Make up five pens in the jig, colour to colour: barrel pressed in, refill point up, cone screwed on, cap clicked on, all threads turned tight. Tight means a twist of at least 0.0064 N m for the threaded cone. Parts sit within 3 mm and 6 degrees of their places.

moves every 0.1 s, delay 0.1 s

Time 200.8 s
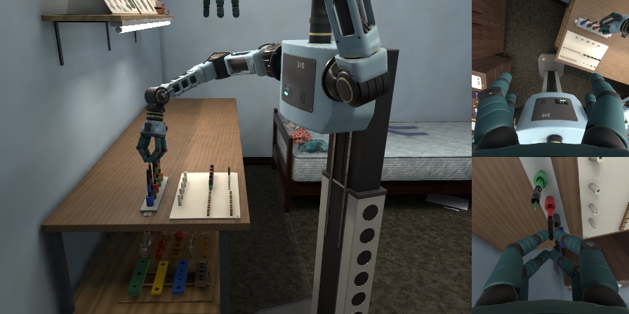C520 R427615564483594469587500451003t518492632i519511631m481506631r481493631e490542631 L492494500500600500468500595112t519566631i519434631m481434631r481566631e552468462

R497499504498582502500
R498499505499577502500
R498499504499568502500e487504486
R499499504499552502500
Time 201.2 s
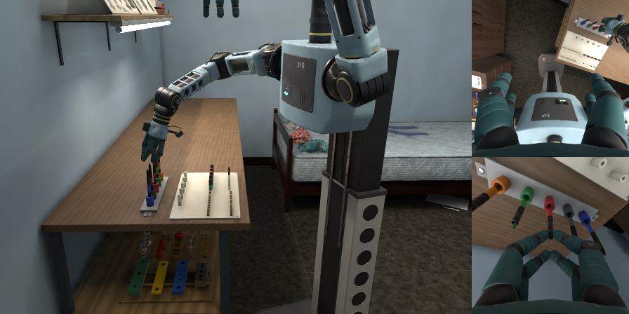C520 R425615566464593491524500403003t518491632i519511631m481506631r481493631e489543630 L492494500500600500468500595112t519566631i519434631m481434631r481566631e552468462

R500498502499532502500
hold
R501499500
hold
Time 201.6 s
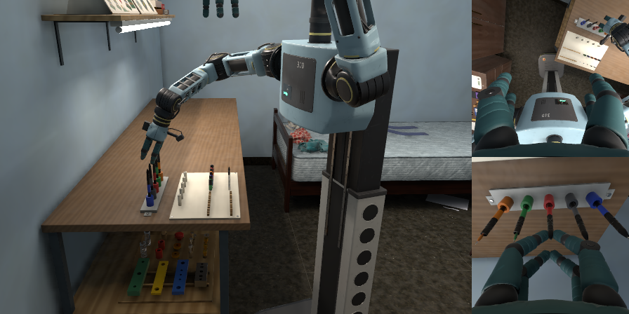C520 R425614567462592500497499400003t518491632i519511631m481506631r481493631e487543628 L492494500500600500468500595112t519566631i519434631m481434631r481566631e552468462

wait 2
R501499499t500502499i500497499m500498499r500502499
R501496499500498500500t500501500i500501500m500499500r500499500
R501488498500489501500t500498500i500502500m500502500r500498500
R503478498500476501500t500496500i500504500m500504500r500496500
